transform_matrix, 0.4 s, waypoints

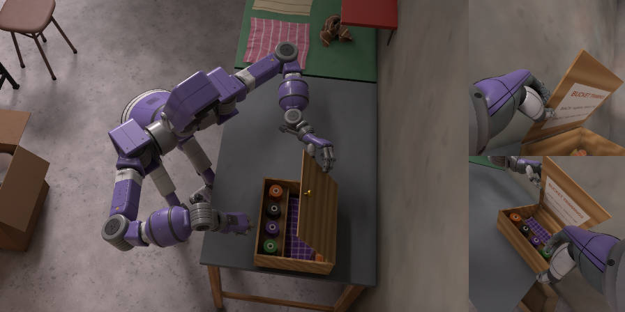R 524 -78 1001, 0 1 -100, 43 90 1, 49, tips 15 15 125, 24 79 125, 6 79 126, -10 40 66. L 537 289 1021, 78 -48 -39, -61 -46 -64, 14, tips 15 -32 124, 23 -61 126, 6 -61 125, -10 -40 66. Base. Camera 1015 -444 2583, -39 29 -87, 61 79 -1
right matrix: -0.902 0.431 0.002 0.524 0.431 0.902 0.006 -0.078 0.001 0.006 -1.000 1.001; gripper: 0.049; thumb: 0.015 0.015 0.125; index: 0.024 0.079 0.125; middle: 0.006 0.079 0.126; ring: -0.010 0.040 0.066
left matrix: -0.131 -0.609 0.783 0.537 -0.743 -0.462 -0.484 0.289 0.657 -0.645 -0.391 1.021; gripper: 0.014; thumb: 0.015 -0.032 0.124; index: 0.023 -0.061 0.126; middle: 0.006 -0.061 0.125; ring: -0.010 -0.040 0.066
base: 0.000 0.000 0.000

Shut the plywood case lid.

left matrix: -0.227 -0.588 0.776 0.521 -0.807 -0.332 -0.488 0.274 0.545 -0.738 -0.399 1.005; thumb: 0.014 -0.032 0.125; middle: 0.006 -0.060 0.125
